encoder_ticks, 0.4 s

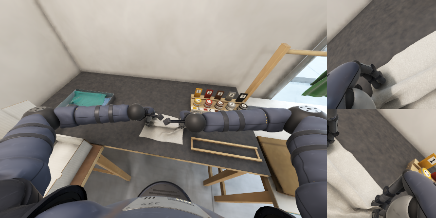R joints 77 34 -102 124 -149 82 -85, 459 -66 912, 2 0 -100, 100 6 2, 0, tips 15 36 125, 24 50 126, 8 51 126, -10 43 56, -22 42 51. L joints 66 43 -91 116 33 -70 75, 495 119 876, -4 0 -100, -99 13 4, 54, tips 14 -13 124, 24 -83 125, 6 -81 125, -10 -41 66, -21 -39 59. Torso joints 729. Base. Head 5 50. Camera 126 7 1437, 64 6 -76, 9 -100 0
2921,2436,892,3456,357,2980,1082,0,15,36,125,24,50,126,8,51,126,-10,43,56,-22,42,51,2797,2540,1013,3365,2420,1247,2901,54,14,-13,124,24,-83,125,6,-81,125,-10,-41,66,-21,-39,59,729,0,0,2048,2104,2616

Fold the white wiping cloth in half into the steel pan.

2922,2436,893,3454,358,2978,1080,0,17,59,116,20,37,121,5,40,120,-10,43,56,-21,42,51,2796,2534,1014,3349,2425,1255,2894,62,15,-11,124,25,-87,125,7,-89,126,-10,-41,67,-21,-40,59,729,0,0,2048,2105,2616
